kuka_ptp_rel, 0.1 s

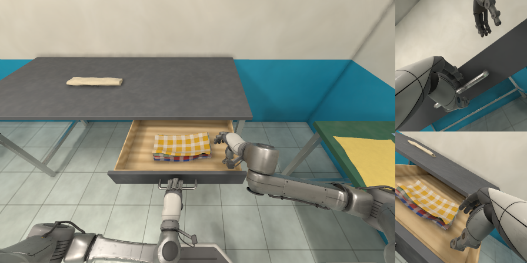R joints 27 49 -63 132 0 -65 77, 518 -99 832, 19 25 -95, 94 22 25, 74, tips 11 6 134, 25 96 135, 7 96 135, -11 97 132. L joints 17 33 -95 102 -71 -92 112, 406 80 713, 76 0 -64, -64 0 -76, 30, tips 15 -28 134, 25 -74 135, 7 -75 135, -12 -75 131. Torso joints 690. Base. Head 0 48. Camera 132 -1 1387, 67 0 -74, 0 -100 0

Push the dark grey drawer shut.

R: GRIP(74.3)
L: GRIP(23.3)
L: SET_thumb({thumb_x -0.6, thumb_y 12.6, thumb_z 3.8})
L: SET_index({index_x 1.0, index_y -5.1, index_z 1.7})
L: SET_middle({middle_x 0.0, middle_y -1.0, middle_z 1.0})
